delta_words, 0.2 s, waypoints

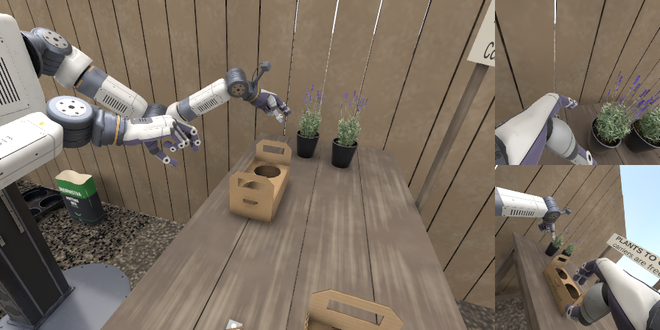R -148 260 522, 49 84 24, 75 -54 37, 46, tips 15 17 124, 24 78 125, 6 77 125, -10 40 66, -22 39 60. L 143 279 876, 68 70 -22, -30 0 -95, 96, tips 15 12 123, 23 -103 125, 6 -106 125, -10 -40 66, -21 -39 59. Base. Camera 1241, 1 48 87, 100 -2 0

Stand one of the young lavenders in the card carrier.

R down 1 tipaway 0 open 1t500500500i500499500m500500499r500500499l501500500 L right 27 down 19 near 8 ccw 1 close 1t500500500i500498499m500500499r500500500l500500501 B500500500
